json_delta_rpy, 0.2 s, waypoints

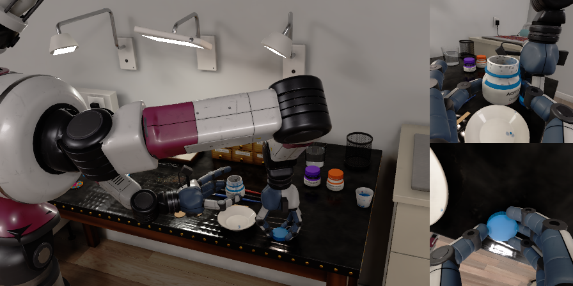R 439 -459 18, 0 0 -100, 50 -87 0, 37, tips 0 -26 144, 23 15 146, 0 28 146, -23 15 146. L 446 -329 111, 57 -82 0, -82 -57 0, 42, tips 0 30 144, 23 -78 145, 0 -29 146, -23 -78 145. Camera -447 -709 757, 80 38 -46, 39 -92 -7

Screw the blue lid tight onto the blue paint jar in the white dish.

{"right": {"position": {"x": 0.0, "y": 0.0, "z": 18.0}, "rotation": {"roll": 0.0, "pitch": 0.0, "yaw": 2.0}, "grip": 0.18, "thumb": {"thumb_x": 0.0, "thumb_y": 30.4, "thumb_z": -13.0}, "index": {"index_x": 0.0, "index_y": -16.8, "index_z": -6.9}, "middle": {"middle_x": 0.0, "middle_y": -18.9, "middle_z": -5.9}, "ring": {"ring_x": 0.0, "ring_y": -16.4, "ring_z": -6.5}}, "left": {"position": {"x": 0.0, "y": -0.2, "z": 0.0}, "grip": 0.21, "thumb": {"thumb_x": 0.0, "thumb_y": -32.1, "thumb_z": -13.6}, "index": {"index_x": 0.0, "index_y": 0.1, "index_z": 0.1}, "middle": {"middle_x": 0.0, "middle_y": 47.1, "middle_z": -24.8}, "ring": {"ring_x": 0.0, "ring_y": 0.1, "ring_z": 0.1}}}
